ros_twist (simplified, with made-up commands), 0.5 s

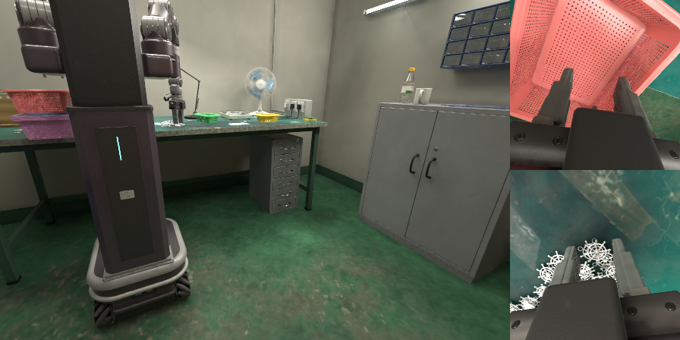R 358 -293 779, -2 1 -100, -71 71 2, 41. L 326 245 1014, -1 0 -100, 19 -98 0, 50. Base. Camera -1108 -65 963, 84 -43 -32, -45 -89 2

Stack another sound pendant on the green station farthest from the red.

right_twist: {linear: {x: -0.001, y: 0.000, z: -0.021}, angular: {x: 0.00, y: 0.00, z: 0.00}}
right_gripper: {position: 0.041}
left_twist: {linear: {x: 0.000, y: 0.000, z: 0.000}, angular: {x: 0.00, y: 0.00, z: 0.00}}
left_gripper: {position: 0.050}
cmd_vel: {linear: {x: 0.000, y: 0.000}, angular: {z: 0.000}}
